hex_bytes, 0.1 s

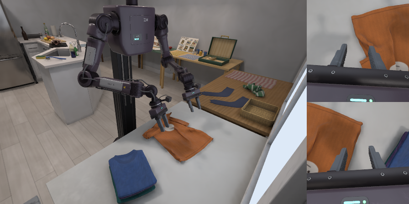R 75 529 626, 38 85 -38, -50 -16 -85, 46. L 288 528 815, 33 85 -41, -90 15 -41, 46. Base. Camera 691, 1 51 86, 100 -2 0

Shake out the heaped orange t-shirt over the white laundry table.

85D80787D7DE7FE8C29468797D28917FC80175693F800800800
